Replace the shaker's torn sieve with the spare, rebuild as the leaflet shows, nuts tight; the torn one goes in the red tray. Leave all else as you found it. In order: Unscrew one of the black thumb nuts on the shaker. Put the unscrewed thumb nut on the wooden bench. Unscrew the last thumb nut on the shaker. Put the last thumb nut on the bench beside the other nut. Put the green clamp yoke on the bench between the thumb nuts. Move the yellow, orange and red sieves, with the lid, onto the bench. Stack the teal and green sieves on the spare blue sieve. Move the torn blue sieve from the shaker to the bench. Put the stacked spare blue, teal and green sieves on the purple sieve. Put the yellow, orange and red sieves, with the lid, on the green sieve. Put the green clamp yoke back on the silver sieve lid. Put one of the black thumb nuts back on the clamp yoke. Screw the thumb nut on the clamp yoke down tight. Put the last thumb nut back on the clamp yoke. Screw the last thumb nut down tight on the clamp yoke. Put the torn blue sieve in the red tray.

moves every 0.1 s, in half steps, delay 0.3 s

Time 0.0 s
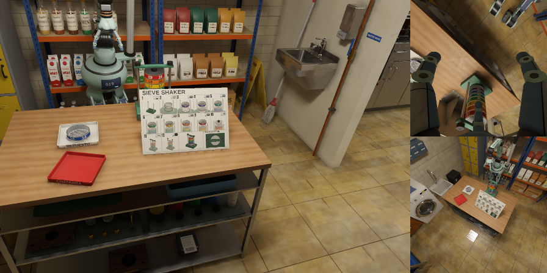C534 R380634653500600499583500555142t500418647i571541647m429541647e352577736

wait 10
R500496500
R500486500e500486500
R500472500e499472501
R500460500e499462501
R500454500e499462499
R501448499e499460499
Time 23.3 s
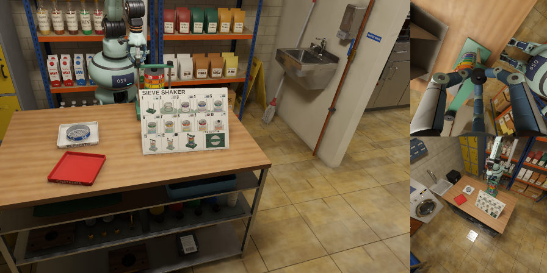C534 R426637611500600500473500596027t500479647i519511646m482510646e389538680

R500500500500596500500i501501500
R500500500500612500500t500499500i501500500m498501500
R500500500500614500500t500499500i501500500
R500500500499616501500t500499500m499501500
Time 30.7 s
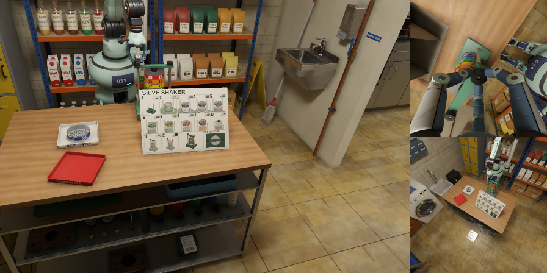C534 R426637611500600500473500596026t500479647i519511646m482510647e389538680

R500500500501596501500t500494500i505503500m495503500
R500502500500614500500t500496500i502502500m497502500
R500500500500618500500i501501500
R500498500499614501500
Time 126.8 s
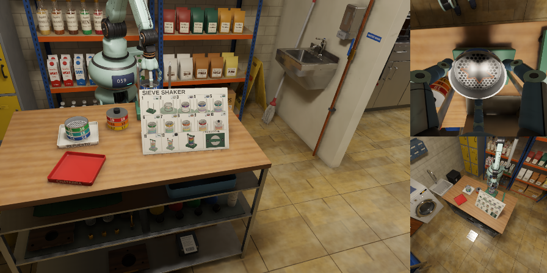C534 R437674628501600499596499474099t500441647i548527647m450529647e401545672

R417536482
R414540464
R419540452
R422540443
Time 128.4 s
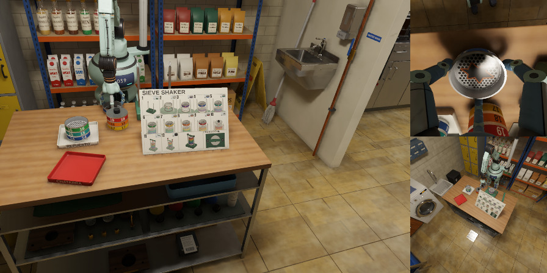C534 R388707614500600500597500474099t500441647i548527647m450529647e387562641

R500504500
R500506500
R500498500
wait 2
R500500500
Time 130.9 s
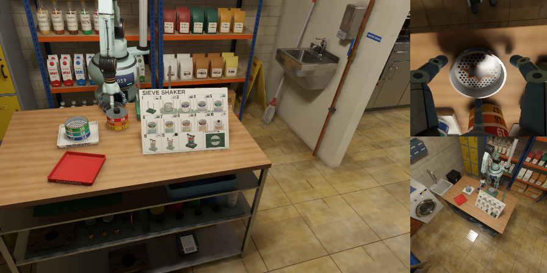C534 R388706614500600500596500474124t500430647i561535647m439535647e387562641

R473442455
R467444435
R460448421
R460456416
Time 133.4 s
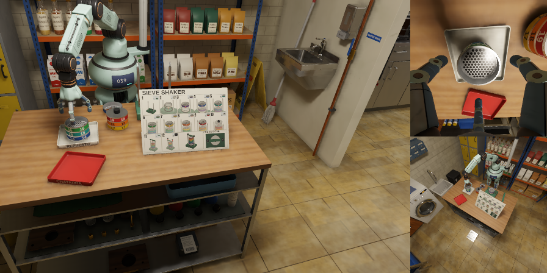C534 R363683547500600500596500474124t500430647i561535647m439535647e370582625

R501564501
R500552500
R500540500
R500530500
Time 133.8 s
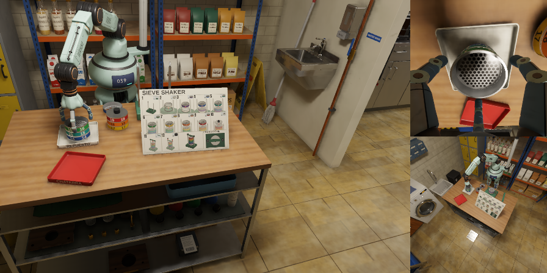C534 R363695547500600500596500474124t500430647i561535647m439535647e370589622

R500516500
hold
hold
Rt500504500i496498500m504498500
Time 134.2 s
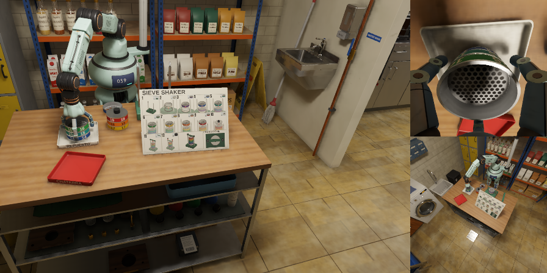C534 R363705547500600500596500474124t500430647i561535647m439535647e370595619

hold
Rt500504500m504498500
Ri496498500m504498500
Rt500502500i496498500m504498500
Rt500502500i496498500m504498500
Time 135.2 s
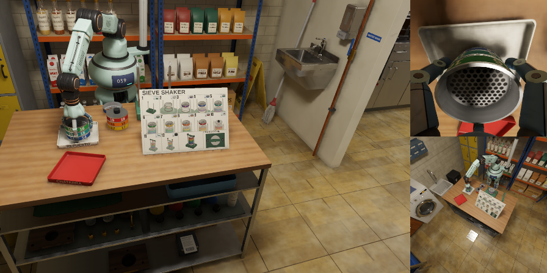C534 R363705547500600500596500474106t500437647i553531647m448530647e370595619

Rt500504500i501500500
Rt500504500i493496500m508496500
Rt500510500i482490499m518489499
Rt500517499i475486497m526485497
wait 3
Ri476488498
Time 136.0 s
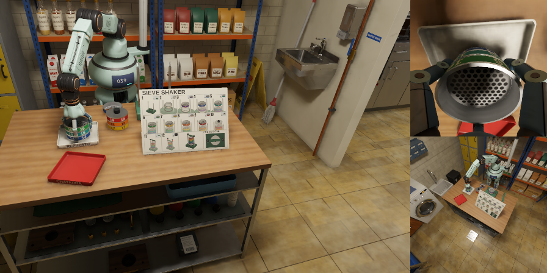C534 R363705547500600500596500474099t500442646i550528646m451528646e370595619

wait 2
R500478500
R501454501
R503438508
R508430518
R518430537
R529432558
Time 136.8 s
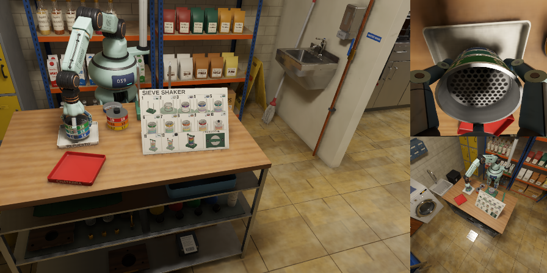C534 R363701547500600500596500474099t500442646i550528647m451528646e370592620

R537440573
R540446581i476489498
R542454586
R543460584
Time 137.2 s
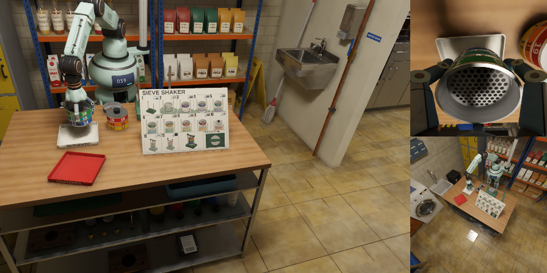C534 R367686555500600499596500474099t500442646i550528647m451528646e372577628

R543464584
R543466587
R546468590
R547472588
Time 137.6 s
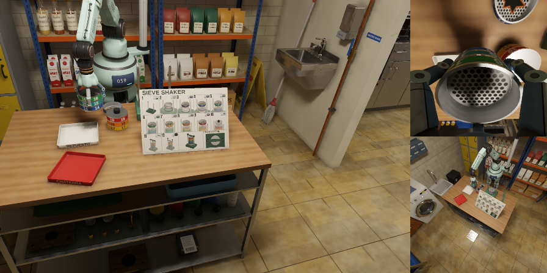C534 R376676574500600499596500474099t500442646i550528647m451528646e378560642

R549474589
R549476589
R550480588
R551482586
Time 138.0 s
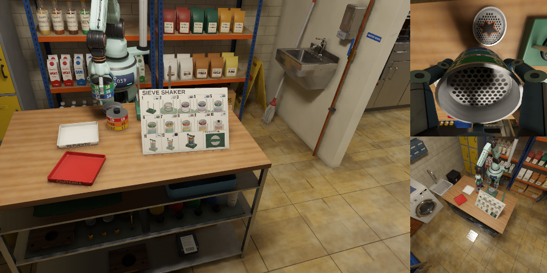C534 R386670593500600499596500474099t500442646i550528647m451528646e382548657

R554484586
R557488583
R562492580
R568496574i476490498
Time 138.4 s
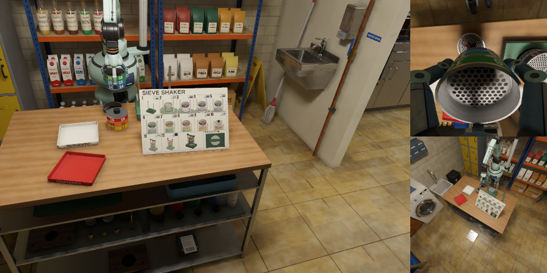C534 R397666613500600499596500474099t500442646i550528647m450528646e385541672

R571500561
R573502541
R573506517
R575508494
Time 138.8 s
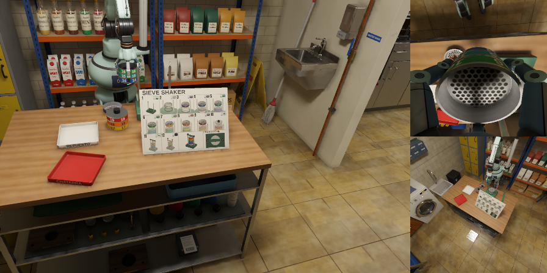C534 R411664631500600499596500474099t500442646i550529647m450528646e386537683

R578510467
R576514448
R567518437
R557522436
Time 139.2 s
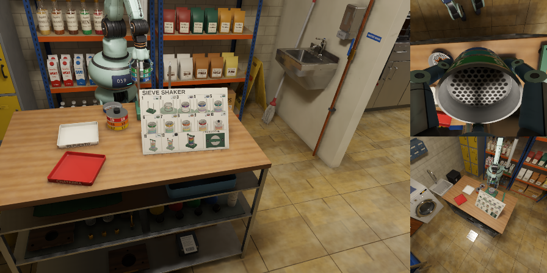C534 R427665635500600500596500474099t500442646i550529647m450528646e392539682

R544526445m525488497
R530532457
R516534476
R507530490
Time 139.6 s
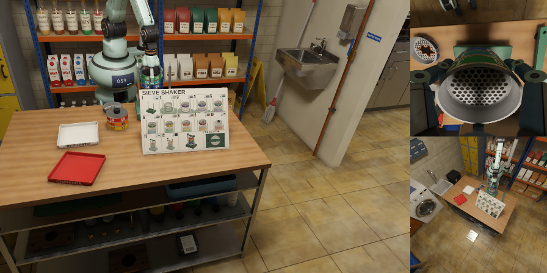C534 R442669623500600500596500474099t500442646i550529647m450528646e403546670

R503516497
hold
hold
hold
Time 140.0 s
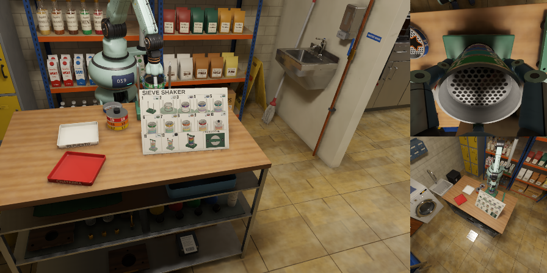C534 R446677617500600500596500474099t500442646i550529647m450528646e408552663

R499510501
R499520501
R500520500
R500512500
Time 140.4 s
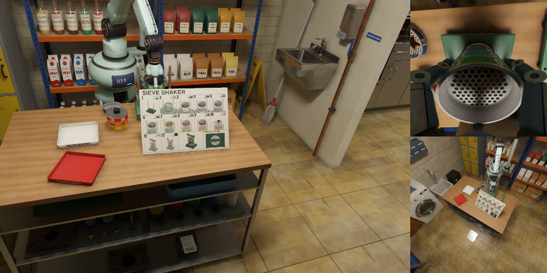C534 R446678616500600500596500474099t500442646i550529647m450528646e408552663

R499506501
hold
R500498500
hold
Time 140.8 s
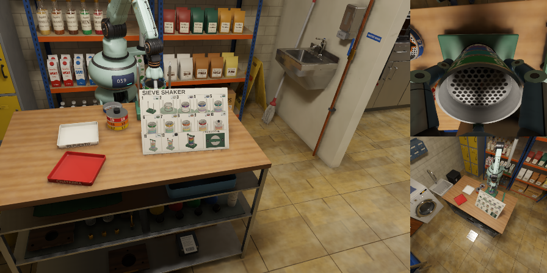C534 R446682616500600500596500474099t500442646i550529647m450528646e410554661

hold
R500502500
R500504500
R500498500
hold
hold
Ri475490497m525489497
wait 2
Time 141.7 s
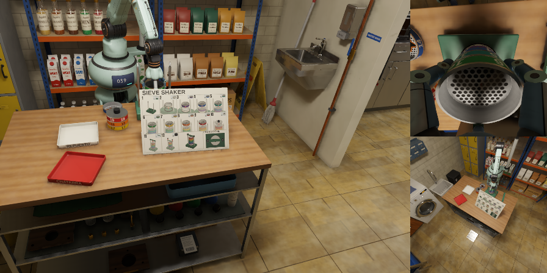C534 R446682616500600500596500474099t500442646i550529647m450528646e410554661

R500500500t499512500i481492499m519492499
Rt500504500i494497500m506497500
Rt500499500i501501500m499500500
Rt500497500i503502500m498501500
Rt500495500i504502500m496502500
Rt500487500i511506500m489507500
Rt500490500i508505500m491506500
Rt500495500i505503500
Rm499501500
hold
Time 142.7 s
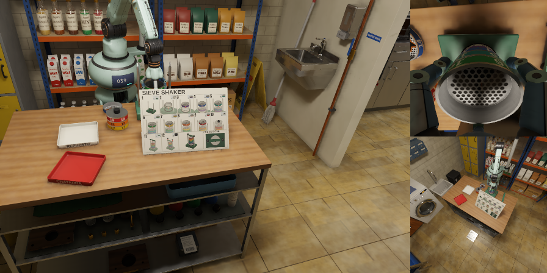C534 R446682616500600500596500474119t500432647i558534647m442533647e410554661

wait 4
R500496500
R500478500
R500458500
R500440500
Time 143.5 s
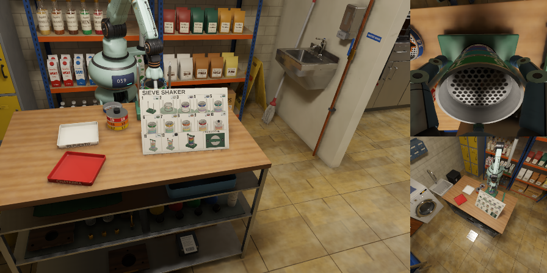C534 R446682616500600500596500474124t500430647i561535647m439535647e410554661

R500428500
R497430500
R492436500
R476442500
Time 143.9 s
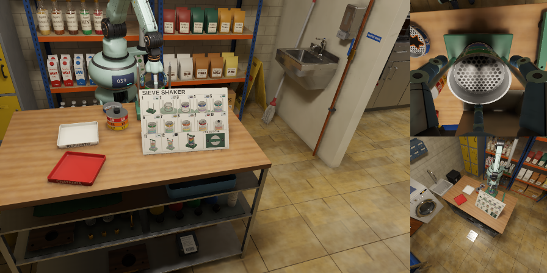C534 R446671616500600500596499474124t500430647i561535647m439535647e407550665

R459446498
R450456490
R449468476
R454484453
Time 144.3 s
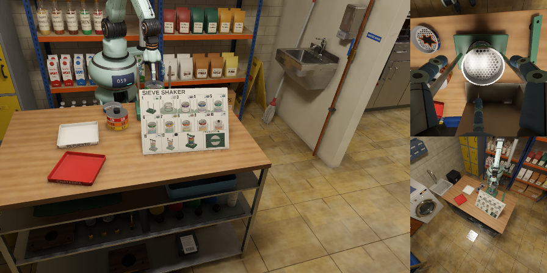C534 R442657617501600500597499474124t500430647i561535647m439535647e400544672

R460498437
R459516426
R456528420
R453538420
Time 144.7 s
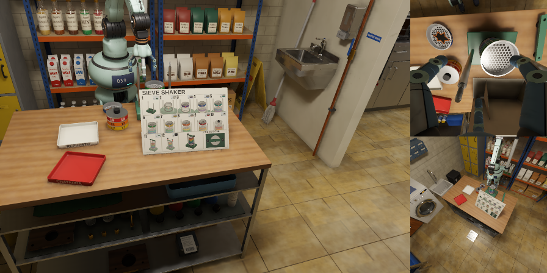C534 R431651609501600500596499474124t500430647i561535647m439535647e394542673

R449546428
R445554435
R443558441
R446560449
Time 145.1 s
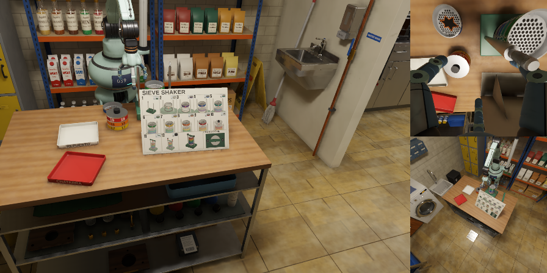C534 R421658592500600501597500474124t500430647i561535647m439535647e394548661

R454556459
R461552468
R472548477
R484542488
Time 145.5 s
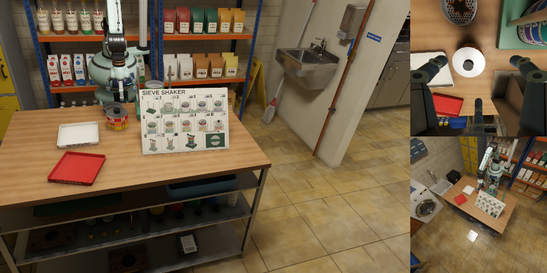C534 R409670580500600501596500474124t500430647i561535647m439535647e392556649

R494532497
R499518501
R500506500
hold
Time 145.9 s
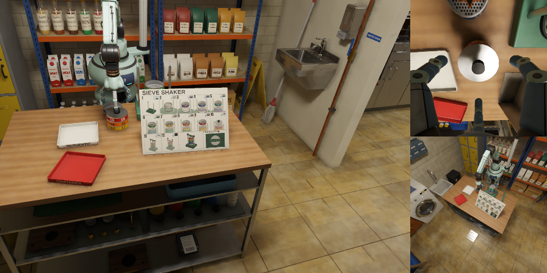C534 R404680576500600500597500474124t500430647i561535647m439535647e391563641

hold
R500522500
R500546500
R500564500
R500570500
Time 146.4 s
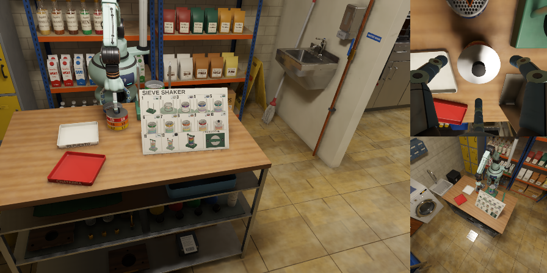C534 R404682576500600500596500474124t500430647i561535647m439535647e391564640

R501570501
R501562501
R500550500
R500536500
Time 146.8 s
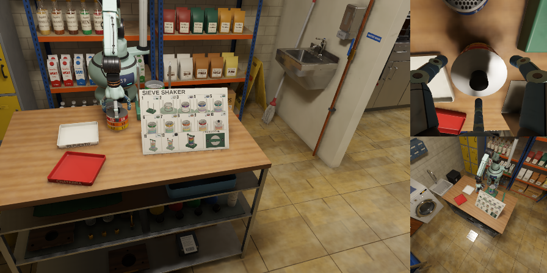C534 R404695576500600500596500474124t500430647i561535647m439535647e392571635

R499520501
hold
hold
hold
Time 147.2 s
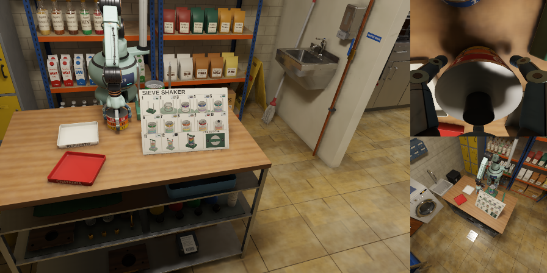C534 R404706575500600500596500474124t500430647i561535647m439535647e393578630

Rt500506500i496498500m504498500
hold
Ri496498500m504498500
Ri496497500m504497500
Rt500501500i496497500m504497500
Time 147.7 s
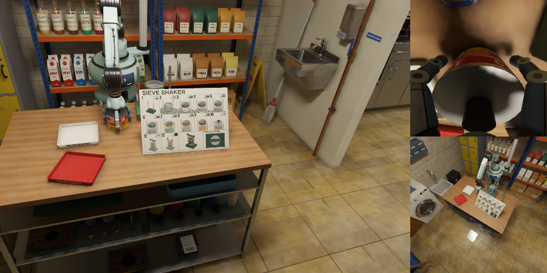C534 R404707576500600500596500474122t500431647i560535647m440535647e393578630

Rt500501500i496497500m504497500
Rt500503500i496498500m505498500
Rt500503500i496498500m505498500
Rt500503500i496498500m505498500
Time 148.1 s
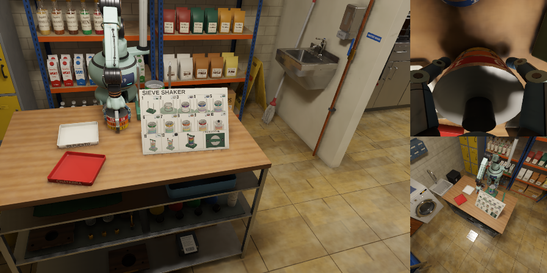C534 R404707576500600500596500474110t500436647i554531647m446531647e393578630

Rt500503500i500499500m501500500
Rt500504500i501500500
Rt500501500
Rt500505500i490495500m510494500
Rt500512500i481490499m519489499
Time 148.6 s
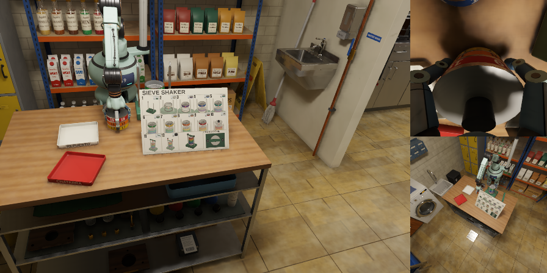C534 R404707576500600500596500474103t500441647i552530647m449530646e393578630

Rt500518499i475486497m525485497
hold
Ri477487498m524487497
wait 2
R500478500
R503452500
R510428504
R516412509
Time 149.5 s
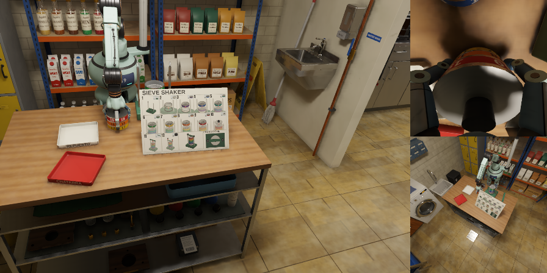C534 R404707576500600500596500474099t500442646i550528646m450528646e393578630

R525404514
R533404517
R541404520
R545408524
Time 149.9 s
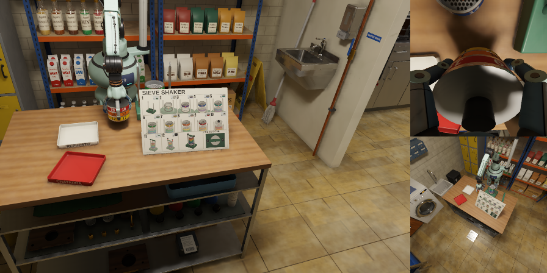C534 R406690577500600499596500474099t500442646i550528647m450528646e393569637

R550412526
R551414527
R554414530
R557416532
